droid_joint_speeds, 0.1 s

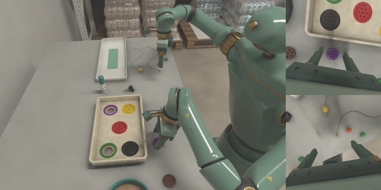R joints 133 69 -92 120 -119 128 -153, 466 -316 96, 0 0 -100, -34 -94 0, 110. L joints 101 31 -70 111 115 -126 110, 575 109 33, 31 -3 -95, -14 -99 -1, 64. Torso joints 128. Camera 673 515 656, -9 -72 -69, -99 14 -2

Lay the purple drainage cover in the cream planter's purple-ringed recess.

[0.00, 0.00, 0.00, 0.00, 0.00, 0.00, 0.00, 0.00, -0.13, 0.00, -0.02, 0.03, -0.16, 0.07, -0.04, 0.42, 0.000]
